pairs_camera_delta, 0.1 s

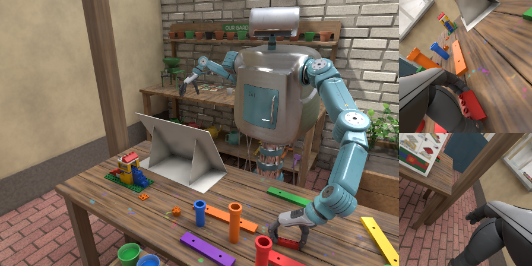R -62 -255 1693, 2 92 40, -90 19 -39, 96, tips 15 -12 123, 21 106 124, 4 106 125. L 279 338 809, 2 92 40, 93 12 -34, 58, tips 15 -11 124, 24 -84 125, 6 -84 125. Base. Camera 654, -2 -92 -40

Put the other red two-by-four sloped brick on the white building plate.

R: thumb thumb_x=+0 thumb_y=+0 thumb_z=+0 | L: position x=+0 y=-2 z=-1 grip=-16 thumb thumb_x=+3 thumb_y=-41 thumb_z=-10 index index_x=-2 index_y=+21 index_z=-3 middle middle_x=+0 middle_y=+20 middle_z=-5
